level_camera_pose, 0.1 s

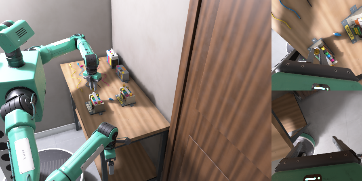R -102 929 715, 0 100 0, 26 0 -97, 110. L -256 852 1245, 0 100 1, 91 0 -42, 18. Base. Camera 961, 2 57 82, 100 -3 0
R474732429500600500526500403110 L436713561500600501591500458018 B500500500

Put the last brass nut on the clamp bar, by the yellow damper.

L436715560500600500592500460000
